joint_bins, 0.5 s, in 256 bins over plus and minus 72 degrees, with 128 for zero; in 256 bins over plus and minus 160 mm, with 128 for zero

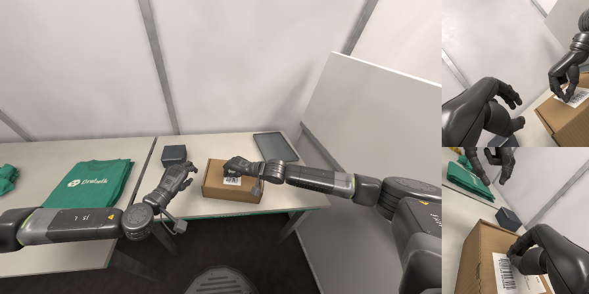R joints 61 49 -87 105 47 -15 21, 476 -68 105, 26 34 -90, 55 72 43, 0, tips 15 48 122, 24 52 126, 6 51 125, -10 43 56, -22 42 51. L joints 67 54 -105 134 -33 -58 101, 420 77 192, 63 -32 -71, -63 33 -70, 20, tips 15 -29 124, 24 -64 126, 6 -64 125, -10 -41 66, -21 -39 60. Torso joints 346. Base. Camera 79 -6 644, 73 -6 -68, -8 -100 0

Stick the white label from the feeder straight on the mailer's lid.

173 120 79 113 168 153 117 0 128 128 128 128 128 128 128 128 128 128 128 128 128 128 128 128 128 128 128 128 128 128 53 128 128 128 128 128 128 128 128 128 128 128 128 128 128 128 128 128 128 128
